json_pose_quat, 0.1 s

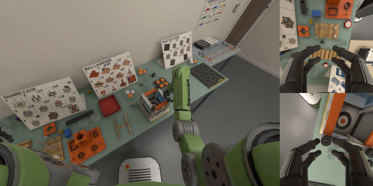R 529 -259 170, 0 0 -100, 71 71 0, 31, tips 19 -24 147, 18 23 147, -18 22 147, -18 -22 147. L 232 617 284, 0 -1 -100, -89 -46 0, 30, tips 18 23 146, 18 -23 147, -18 -23 147, -18 23 146. Base. Camera 106 -3 842, 58 -4 -81, -6 -100 0
{"right": {"position": [0.529, -0.259, 0.170], "rotation": [0.000, 0.382, 0.924, 0.000], "gripper": 0.031, "thumb": [0.019, -0.024, 0.147], "index": [0.018, 0.023, 0.147], "middle": [-0.018, 0.022, 0.147], "ring": [-0.018, -0.022, 0.147]}, "left": {"position": [0.232, 0.617, 0.284], "rotation": [0.002, 0.854, -0.520, 0.002], "gripper": 0.030, "thumb": [0.018, 0.023, 0.146], "index": [0.018, -0.023, 0.147], "middle": [-0.018, -0.023, 0.147], "ring": [-0.018, 0.023, 0.146]}, "base": [0.000, 0.000, 0.000]}

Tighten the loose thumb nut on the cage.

{"right": {"position": [0.533, -0.251, 0.171], "rotation": [0.000, 0.156, 0.988, 0.000], "middle": [-0.018, 0.023, 0.147], "ring": [-0.018, -0.023, 0.147]}, "left": {"gripper": 0.031}}
